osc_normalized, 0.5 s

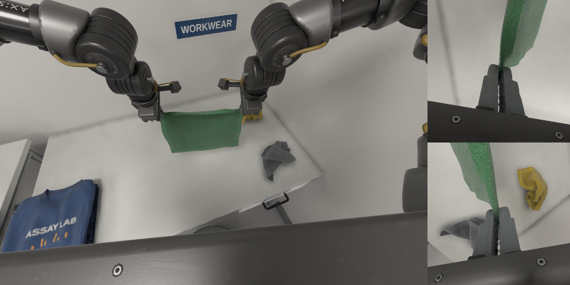R 533 -147 1141, 41 0 -91, 91 0 41, 5. L 534 148 1140, 41 0 -91, -91 0 -41, 4. Base. Head -5 55. Camera 123 -6 1531, 57 -5 -82, -9 -100 0

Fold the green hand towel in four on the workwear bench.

[-0.003, -0.003, -0.003, 0.000, 0.000, 0.000, 0.92, -0.002, -0.003, 0.002, 0.000, 0.000, 0.000, 1.00, 0.002, 0.000, 0.302, 0.000, 0.000]
